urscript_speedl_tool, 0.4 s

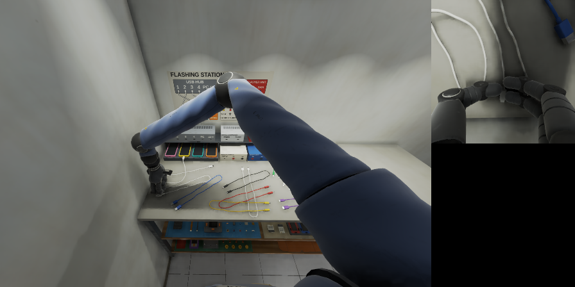R -315 753 487, 0 100 1, -10 1 -99, 3, tips 0 -13 157, 15 9 157, -15 14 159. Base. Camera 757, 0 65 76, 100 0 0

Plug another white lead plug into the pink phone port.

speedl(in_tool([-0.001, -0.015, -0.115, 0.00, 0.00, 0.24]), a=5)
rq_move(255)
set_thumb([0.000, 0.007, -0.002])
set_index([0.000, -0.005, -0.002])
set_middle([0.000, -0.007, -0.002])
set_base([0.000, 0.000, 0.000])
